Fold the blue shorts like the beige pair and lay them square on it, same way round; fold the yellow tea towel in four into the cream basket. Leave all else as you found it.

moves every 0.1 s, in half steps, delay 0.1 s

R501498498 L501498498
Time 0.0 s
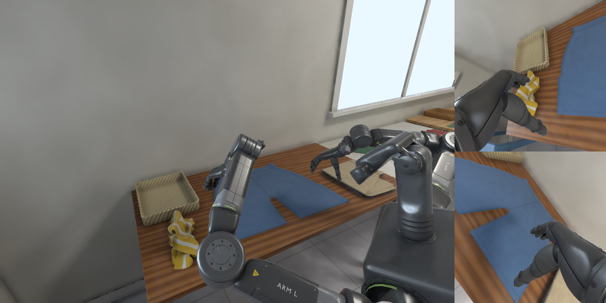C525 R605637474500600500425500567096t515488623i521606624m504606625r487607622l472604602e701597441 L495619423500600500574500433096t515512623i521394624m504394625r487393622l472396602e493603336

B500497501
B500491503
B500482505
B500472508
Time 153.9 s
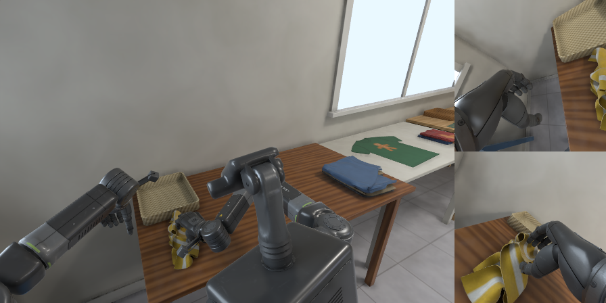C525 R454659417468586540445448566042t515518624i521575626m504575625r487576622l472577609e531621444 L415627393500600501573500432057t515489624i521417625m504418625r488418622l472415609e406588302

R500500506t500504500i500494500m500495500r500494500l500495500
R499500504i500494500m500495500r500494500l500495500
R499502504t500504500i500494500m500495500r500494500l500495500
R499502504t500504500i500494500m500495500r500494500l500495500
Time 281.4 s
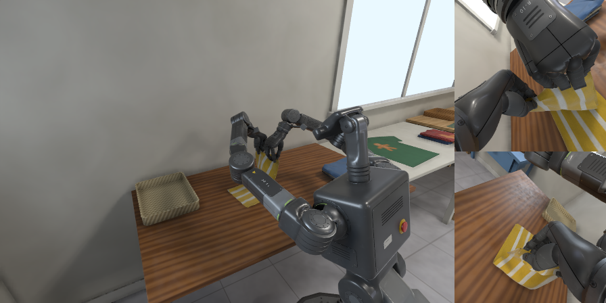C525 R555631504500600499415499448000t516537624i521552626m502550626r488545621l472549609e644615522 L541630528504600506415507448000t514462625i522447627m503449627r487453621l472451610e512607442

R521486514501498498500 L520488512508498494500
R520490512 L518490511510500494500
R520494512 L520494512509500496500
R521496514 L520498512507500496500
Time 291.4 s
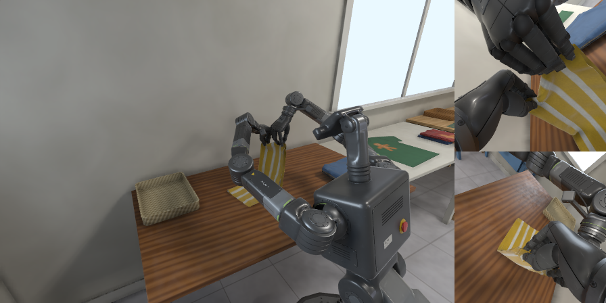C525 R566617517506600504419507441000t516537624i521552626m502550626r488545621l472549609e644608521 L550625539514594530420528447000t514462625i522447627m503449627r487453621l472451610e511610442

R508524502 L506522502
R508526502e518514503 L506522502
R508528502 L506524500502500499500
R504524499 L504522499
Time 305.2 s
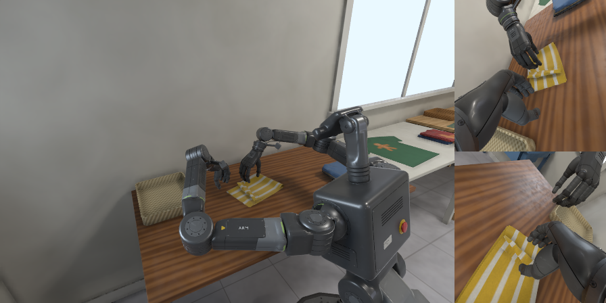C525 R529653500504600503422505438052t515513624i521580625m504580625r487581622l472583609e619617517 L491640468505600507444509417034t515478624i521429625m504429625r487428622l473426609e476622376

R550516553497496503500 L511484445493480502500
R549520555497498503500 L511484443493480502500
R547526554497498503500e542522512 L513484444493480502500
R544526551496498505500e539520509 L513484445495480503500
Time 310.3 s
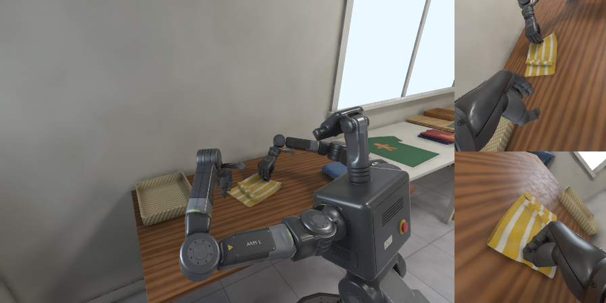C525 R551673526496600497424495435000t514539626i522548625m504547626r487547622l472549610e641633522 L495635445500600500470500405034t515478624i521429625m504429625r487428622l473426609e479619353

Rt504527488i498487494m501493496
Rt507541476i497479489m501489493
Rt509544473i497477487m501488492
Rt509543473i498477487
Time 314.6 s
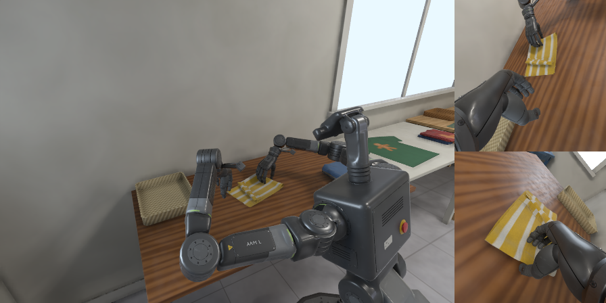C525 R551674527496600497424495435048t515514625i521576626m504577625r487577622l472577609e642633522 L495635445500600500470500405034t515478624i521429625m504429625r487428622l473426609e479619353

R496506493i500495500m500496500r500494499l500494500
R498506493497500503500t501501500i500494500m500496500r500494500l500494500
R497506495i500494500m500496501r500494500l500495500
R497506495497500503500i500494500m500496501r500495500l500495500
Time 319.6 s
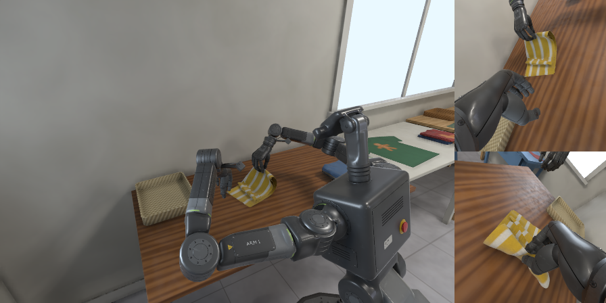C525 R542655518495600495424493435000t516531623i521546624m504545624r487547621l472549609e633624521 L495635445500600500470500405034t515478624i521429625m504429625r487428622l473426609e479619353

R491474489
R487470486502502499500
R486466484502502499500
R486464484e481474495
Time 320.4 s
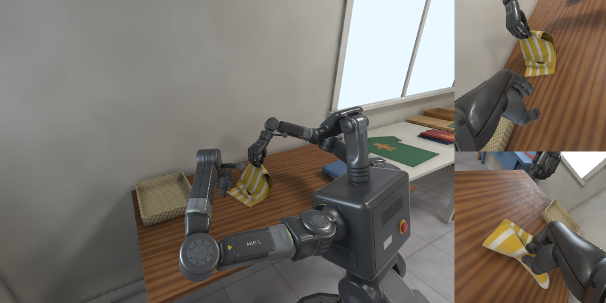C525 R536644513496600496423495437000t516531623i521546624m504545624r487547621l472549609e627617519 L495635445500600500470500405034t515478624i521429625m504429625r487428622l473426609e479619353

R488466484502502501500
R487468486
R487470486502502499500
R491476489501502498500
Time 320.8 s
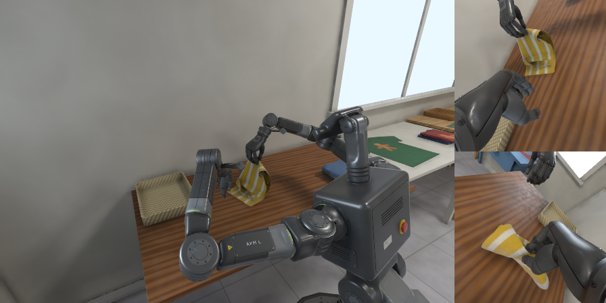C525 R533638511497600498422496438000t516531623i521546624m504545624r487547621l472549609e624614518 L495635445500600500470500405034t515478624i521429625m504429625r487428622l473426609e479619353

R494480492
hold
hold
hold
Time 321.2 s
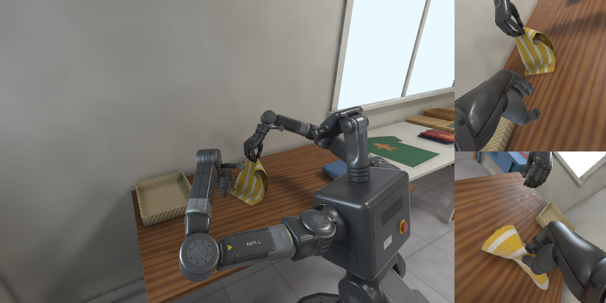C525 R531634509498600498421497439000t516531623i521546624m504545624r487547621l472549609e621611517 L495635445500600500470500405034t515478624i521429625m504429625r487428622l473426609e479619353

hold
hold
hold
hold
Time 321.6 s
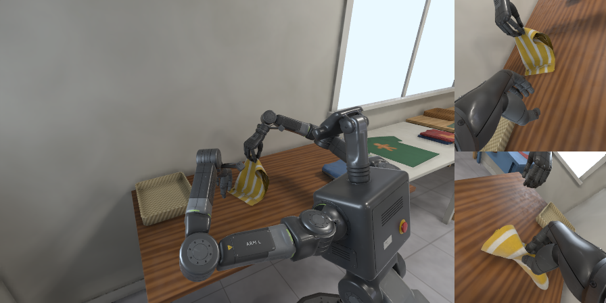C525 R531634509498600498421497439000t516531623i521546624m504545624r487547621l472549609e621611517 L495635445500600500470500405034t515478624i521429625m504429625r487428622l473426609e479619353

hold
hold
R502490501
R502482501499502502500
R502474501
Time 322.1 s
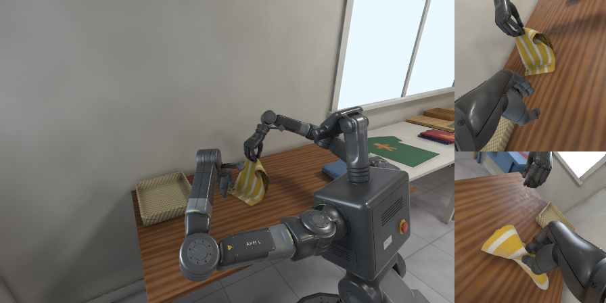C525 R531634509498600498421497439000t516531623i521546624m504545624r487547621l472549609e621611517 L495635445500600500470500405034t515478624i521429625m504429625r487428622l473426609e479619353

R502470501499504502500
R502464501497504503500e497478495
R500458500497506503500
R501454502499506504500
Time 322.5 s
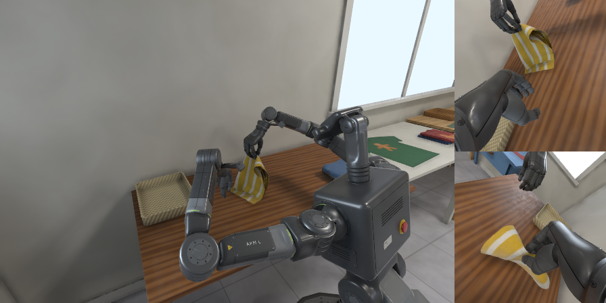C525 R531629509496600497420495441000t516531623i521546624m504545624r487547621l472549609e621609516 L495635445500600500470500405034t515478624i521429625m504429625r487428622l473426609e479619353

R501450502499506504500
R501450504496506505500
R499450504496508505500
R499454504496508505500
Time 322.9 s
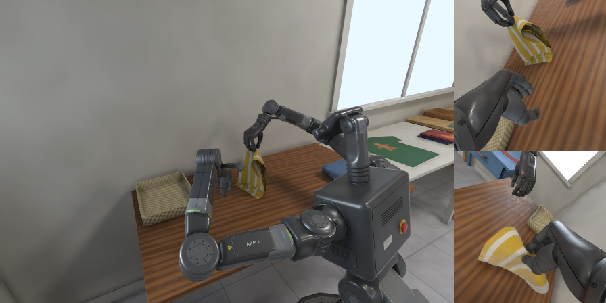C525 R530620510493600495418492444000t516531623i521546624m504545624r487547621l472549609e621604515 L495635445500600500470500405034t515478624i521429625m504429625r487428622l473426609e479619353

R499458504496510505500
R500462506498518508500
R501468511498524508500
R506472514498528508500e528486505
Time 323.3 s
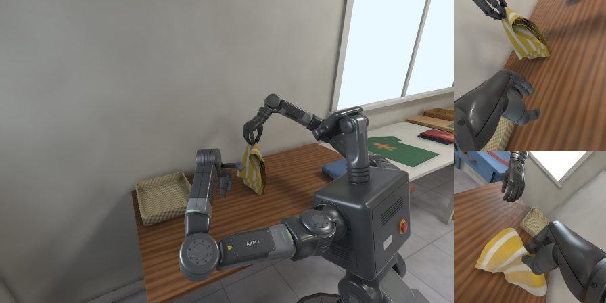C525 R529612511489599494414487451000t516531623i521546624m504545624r487547621l472549609e621601514 L495635445500600500470500405034t515478624i521429625m504429625r487428622l473426609e479619353

R508476517498528508500e534486505
R511476520498530508500
R511480522498528508500
R513478522498528508500
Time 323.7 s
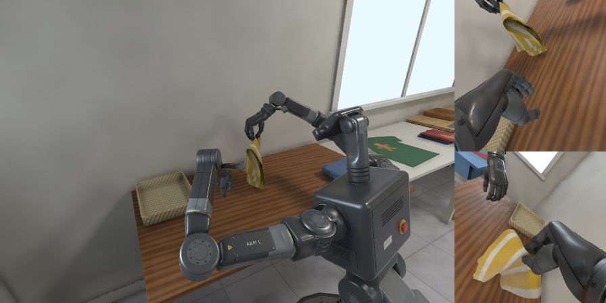C525 R530607514483598495407483468000t516531623i521546624m504545624r487547621l472549609e627599515 L495635445500600500470500405034t515478624i521429625m504429625r487428622l473426609e479619353

R512482524500528508500
R514482525500530508500
R514484526498530508500
R514486525498528508500
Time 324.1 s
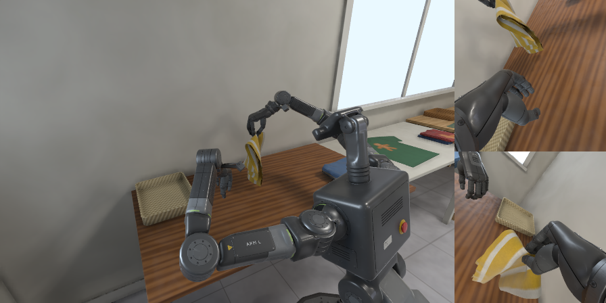C525 R531604519477597498403477487000t516531623i521546624m504545624r487547621l472549609e634597516 L495635445500600500470500405034t515478624i521429625m504429625r487428622l473426609e479619353

R510488524498526508500
R508492515500518506500i497478487
R505494505
hold
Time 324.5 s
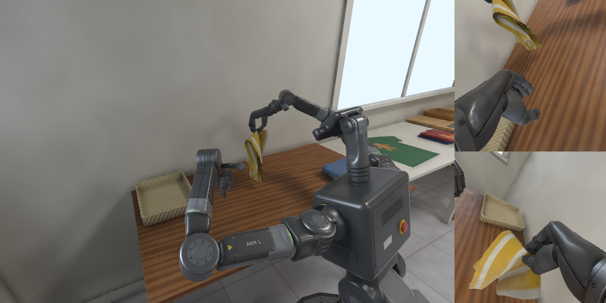C525 R533602524473596501404473504000t516531623i521546624m504545624r487547621l472549609e639596517 L495635445500600500470500405034t515478624i521429625m504429625r487428622l473426609e479619353

hold
hold
R506494508499510502500
R507492519501520504500e516486496
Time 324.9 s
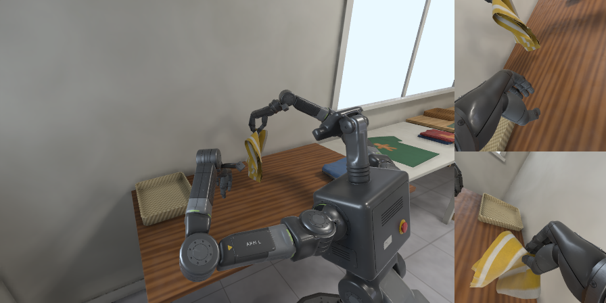C525 R533601524472596502404472505000t516531623i521546624m504545624r487547621l472549609e639596517 L495635445500600500470500405034t515478624i521429625m504429625r487428622l473426609e479619353

R510488525502528507500
R510490525502528507500
R510490525502528507500
R507492529502528507500
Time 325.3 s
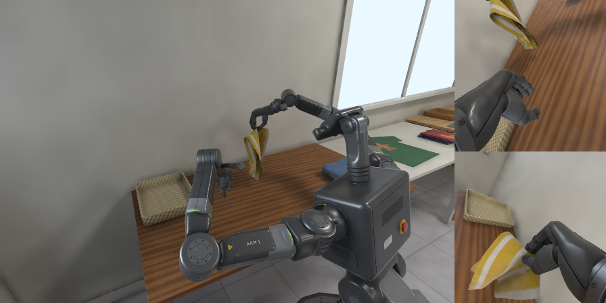C525 R534600528470595507407469519000t516531623i521546624m504545624r487547621l472549609e642593516 L495635445500600500470500405034t515478624i521429625m504429625r487428622l473426609e479619353

R507490529502530507500
R507492527502530507500
R509492527505528505500
R507492527505528505500
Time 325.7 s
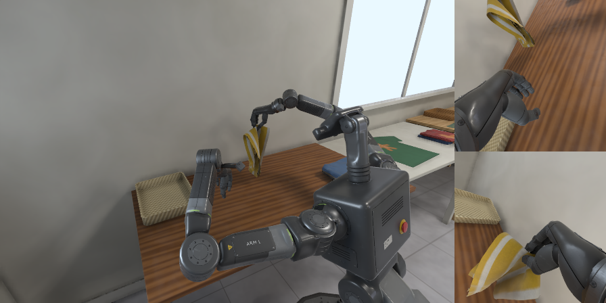C525 R534599534468594514414465537000t516531623i521546624m504545624r487547621l472549609e644591515 L495635445500600500470500405034t515478624i521429625m504429625r487428622l473426609e479619353

R507494527502528507500
R505496526502528507500e498486493
R505494526505528505500e496484491
R506494524505528505500e490484491
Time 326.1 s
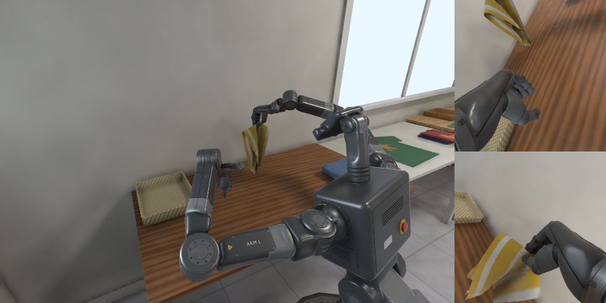C525 R535598540467592522424460552000t516531623i521546624m504545624r487547621l472549609e645589514 L495635445500600500470500405034t515478624i521429625m504429625r487428622l473426609e479619353

R506498524505528505500e489488493
R505496526505528505500
R506496524505528504500
R504498524505526504500
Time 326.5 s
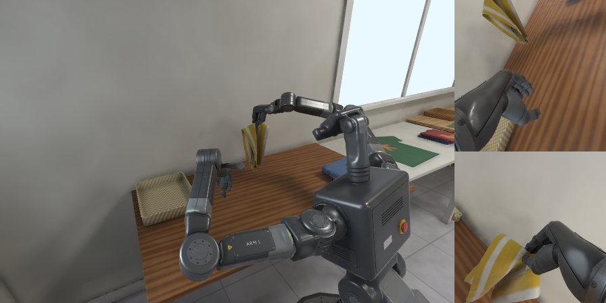C525 R536598546469590531437456564000t516531623i521546624m504545624r487547621l472549609e643586512 L495635445500600500470500405034t515478624i521429625m504429625r487428622l473426609e479619353

R502498521505524504500
R503498519503522503500
R504496516503520503500
R505496514503516503500
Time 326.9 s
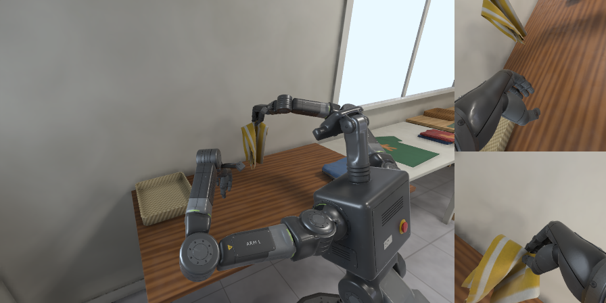C525 R536598550473588539449453572000t516531623i521546624m504545624r487547621l472549609e639585511 L495635445500600500470500405034t515478624i521429625m504429625r487428622l473426609e479619353

R503496511503514503500
R503498511502512501500
R504498509502510501500
R504498507502508501500
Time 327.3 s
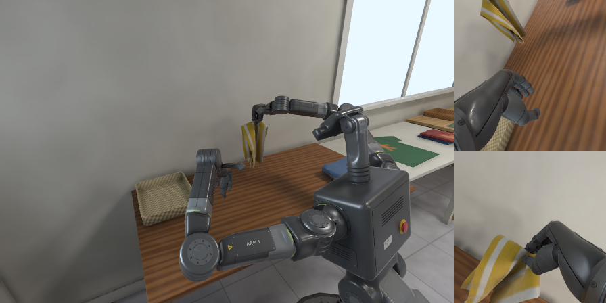C525 R536597553476587543457451576000t516531623i521546624m504545624r487547621l472549609e637584510 L495635445500600500470500405034t515478624i521429625m504429625r487428622l473426609e479619353

R503498503
hold
hold
hold
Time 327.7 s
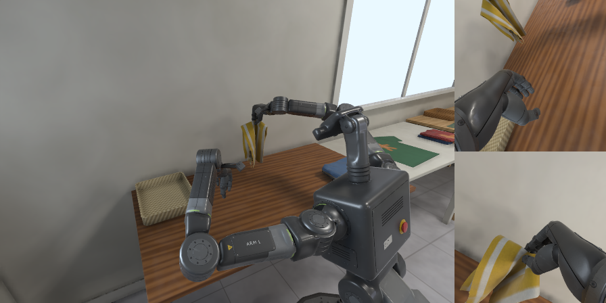C525 R536597554478587544460450577000t516531623i521546624m504545624r487547621l472549609e636584510 L495635445500600500470500405034t515478624i521429625m504429625r487428622l473426609e479619353

hold
hold
hold
hold
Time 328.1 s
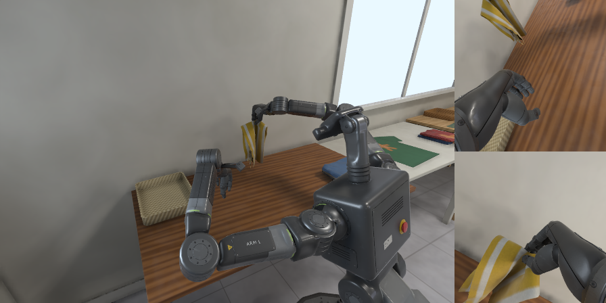C525 R536597554478587544460450577000t516531623i521546624m504545624r487547621l472549609e636584510 L495635445500600500470500405034t515478624i521429625m504429625r487428622l473426609e479619353

hold
hold
hold
hold
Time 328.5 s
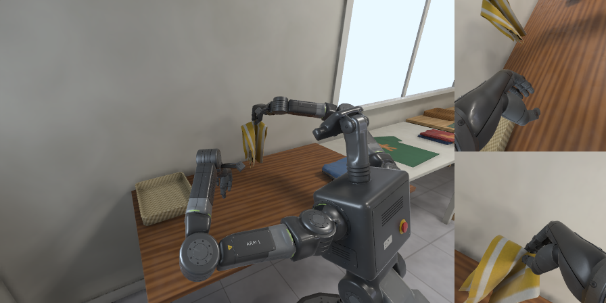C525 R536597554478587544460450577000t516531623i521546624m504545624r487547621l472549609e636584510 L495635445500600500470500405034t515478624i521429625m504429625r487428622l473426609e479619353

hold
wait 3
R504498495
R506498487498500499500
R507498481494502498500
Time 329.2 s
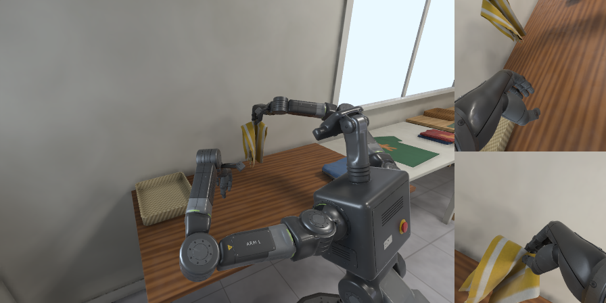C525 R536597554478587544460450577000t516531623i521546624m504545624r487547621l472549609e636584510 L495635445500600500470500405034t515478624i521429625m504429625r487428622l473426609e479619353

R508498477494502498500
R508500471492502498500
R509500465492502498500e500488492
R511500461490504497500e499484489
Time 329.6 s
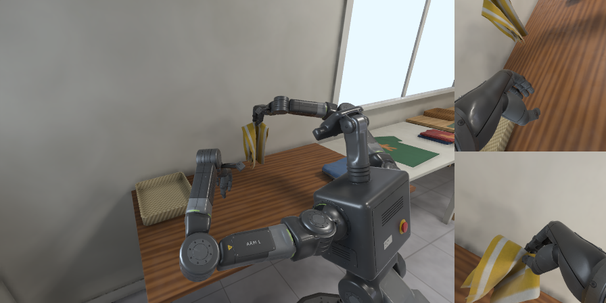C525 R537598550479589541460453579000t516531623i521546624m504545624r487547621l472549609e636583510 L495635445500600500470500405034t515478624i521429625m504429625r487428622l473426609e479619353

R510500457488504497500
R511500451489504495500
R512502447487504494500
R513502444487504494500
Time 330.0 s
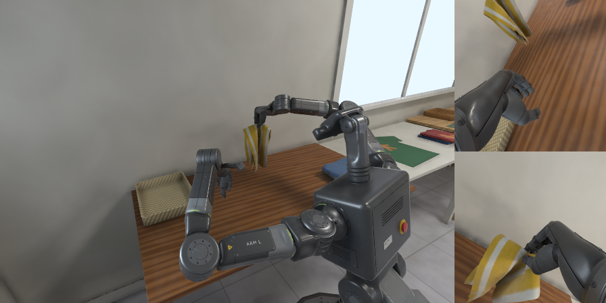C525 R539598541482592536461460583000t516531623i521546624m504545624r487547621l472549609e636580508 L495635445500600500470500405034t515478624i521429625m504429625r487428622l473426609e479619353

R512500439485504494500
R513500437485504494500
R515500436485504494500e492482485
R515504436485504494500e494484486
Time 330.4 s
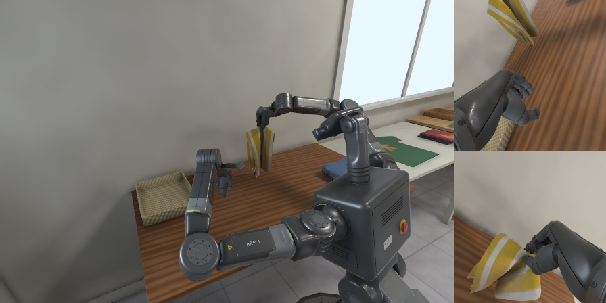C525 R541599529486595528462469587000t516531623i521546624m504545624r487547621l472549609e634578506 L495635445500600500470500405034t515478624i521429625m504429625r487428622l473426609e479619353

R515502438485504494500e492484485
R513504437483504493500
R515502438483506493500
R515502438485506494500
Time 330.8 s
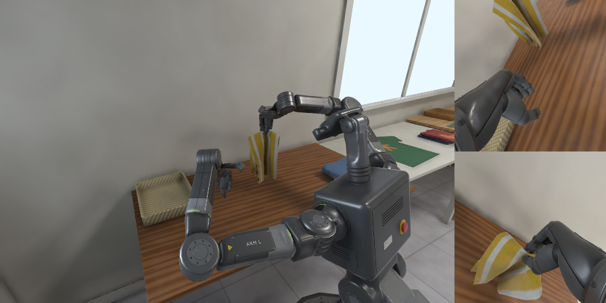C525 R543600517491598518463480591000t516531623i521546624m504545624r487547621l472549609e633575503 L495635445500600500470500405034t515478624i521429625m504429625r487428622l473426609e479619353

R513500437485504496500
R513502437485504494500
R515502438483504493500e488486484
R515504436485504494500
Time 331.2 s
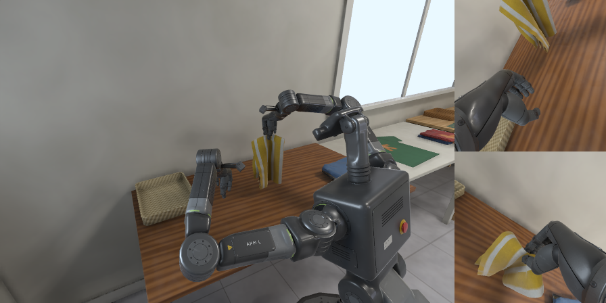C525 R546601504495600508466491593000t516531623i521546624m504545624r487547621l472549609e631573501 L495635445500600500470500405034t515478624i521429625m504429625r487428622l473426609e479619353

R515502438485504494500
R515502438485504494500
R512502439485506494500
R514502442485506494500
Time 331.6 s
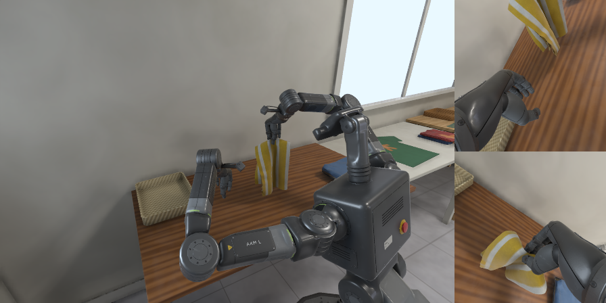C525 R548602491499600498468501595000t516531623i521546624m504545624r487547621l472549609e629571498 L495635445500600500470500405034t515478624i521429625m504429625r487428622l473426609e479619353

R513502444485504494500
R512502449486502496500e491492487
R513502454488502497500e496484482
R511502459490504497500e502478478
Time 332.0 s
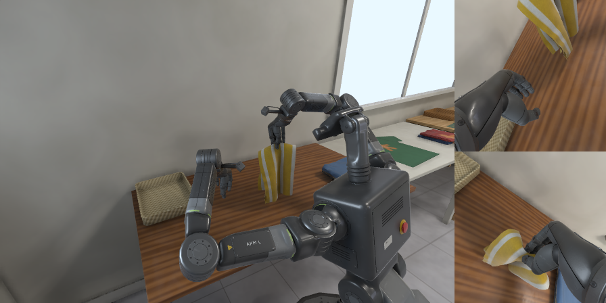C525 R550603480503599489471511595000t516531623i521546624m504545624r487547621l472549609e626569496 L495635445500600500470500405034t515478624i521429625m504429625r487428622l473426609e479619353

R510500463491504495500e499482479
R508500469493502496500
R507500475492502498500
R506500479494502498500
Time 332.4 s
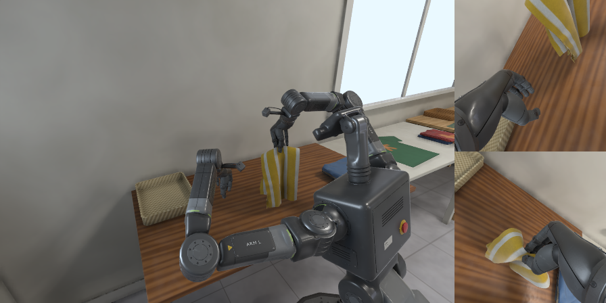C525 R552604472505598483474518595000t516531623i521546624m504545624r487547621l472549609e626566492 L495635445500600500470500405034t515478624i521429625m504429625r487428622l473426609e479619353

R507500483
R505498489498500499500
hold
hold
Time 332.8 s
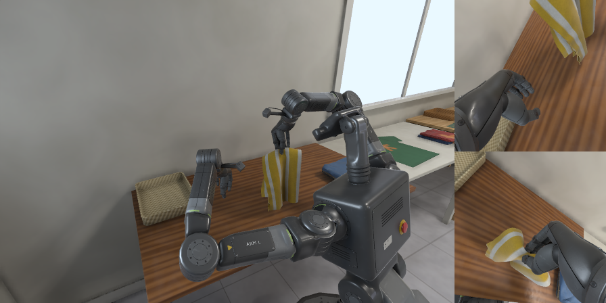C525 R552604469506598480475520595000t516531623i521546624m504545624r487547621l472549609e625566491 L495635445500600500470500405034t515478624i521429625m504429625r487428622l473426609e479619353

hold
hold
hold
hold
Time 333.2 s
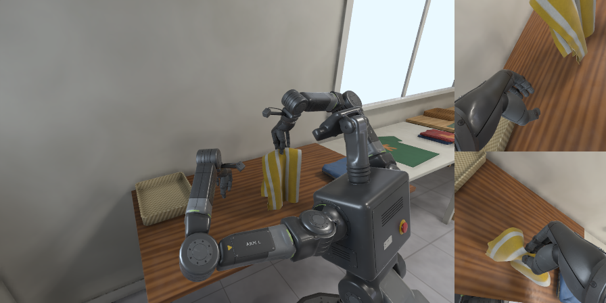C525 R552604469506598480475521594000t516531623i521546624m504545624r487547621l472549609e625566492 L495635445500600500470500405034t515478624i521429625m504429625r487428622l473426609e479619353

hold
hold
hold
hold
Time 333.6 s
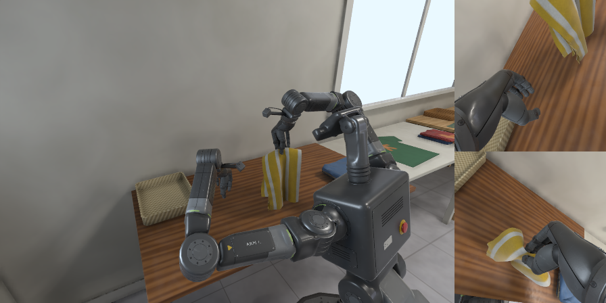C525 R552604469506598480475521594000t516531623i521546624m504545624r487547621l472549609e625566492 L495635445500600500470500405034t515478624i521429625m504429625r487428622l473426609e479619353

hold
hold
hold
hold
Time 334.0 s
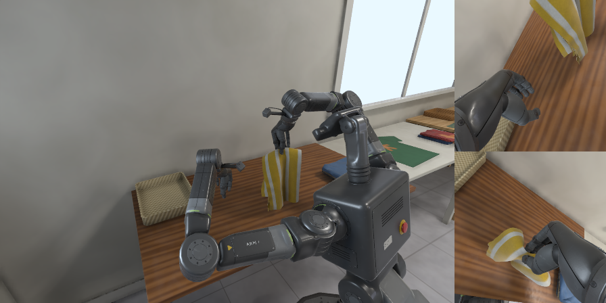C525 R552604469506598480475521594000t516531623i521546624m504545624r487547621l472549609e625566492 L495635445500600500470500405034t515478624i521429625m504429625r487428622l473426609e479619353

hold
hold
hold
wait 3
B501503501
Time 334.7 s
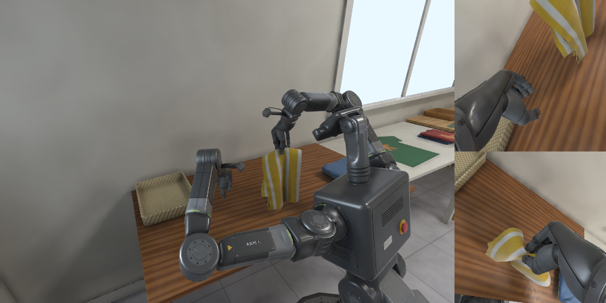C525 R552604469506598480475521594000t516531623i521546624m504545624r487547621l472549609e625566492 L495635445500600500470500405034t515478624i521429625m504429625r487428622l473426609e479619353

B502510503
B504519506
B506528508
B509537510
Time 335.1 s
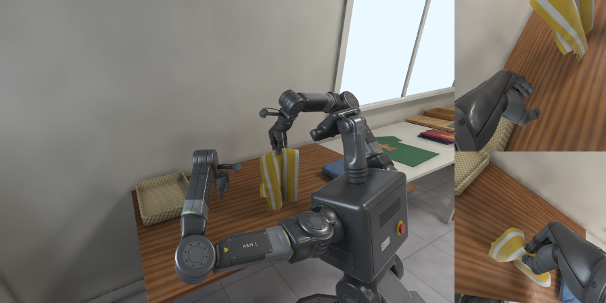C525 R547604467505598480473521594000t516531623i521546624m504545624r487547621l472549609e621566490 L490635442500600500471500404034t515478624i521429625m504429625r487428622l473426609e476619351

B510545512
B512551515
B512556517
B513560518
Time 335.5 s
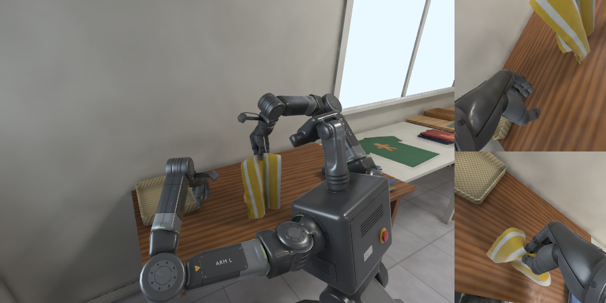C525 R526604456507598480470521593000t516531623i521546624m504545624r487547621l472549609e601566483 L470635430500600500474500403034t515478624i521429625m504429625r487428622l473426609e461619339

R502498499 B514563518
B515564518
B514565518
B514564518
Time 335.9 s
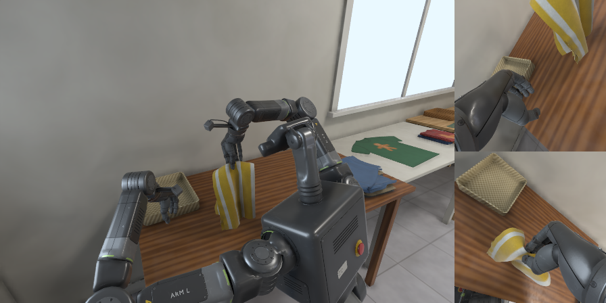C525 R498604440508598481465521591000t516531623i521546624m504545624r487547621l472549609e572566472 L443635411500600500480500402034t515478624i521429625m504429625r487428622l473426609e439619320

B513561518
B512556517
B511550515
B510544512
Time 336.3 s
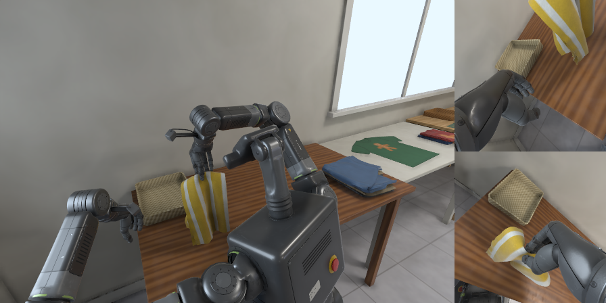C525 R472604424509598481461521590000t516531623i521546624m504545624r487547621l472549609e544566459 L418635392500600500485500401034t515478624i521429625m504429625r487428622l473426609e419619301

B509537510
B507529508
B504520506
B502511503
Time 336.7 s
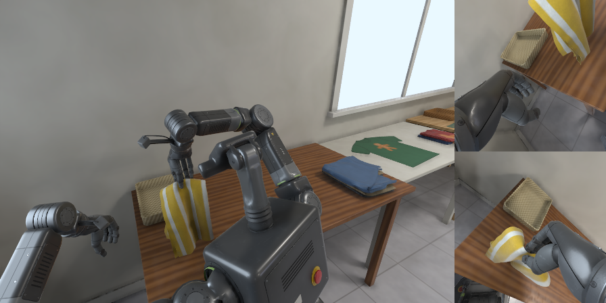C525 R457604414509598482458521588000t516531623i521546624m504545624r487547621l472549609e527566451 L405635381500600500487500401034t515478624i521429625m504429625r487428622l473426609e407619289

hold
hold
hold
hold
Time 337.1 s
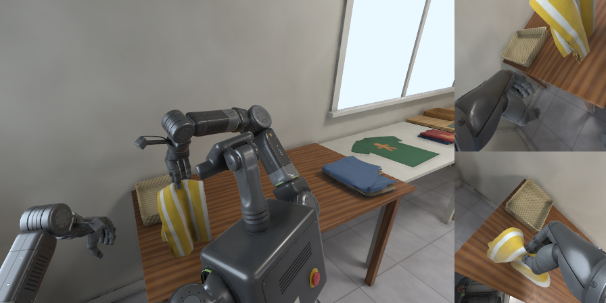C525 R457604414509598481458521588000t516531623i521546624m504545624r487547621l472549609e524566449 L404635380500600500488500401034t515478624i521429625m504429625r487428622l473426609e405619286

hold
hold
hold
hold
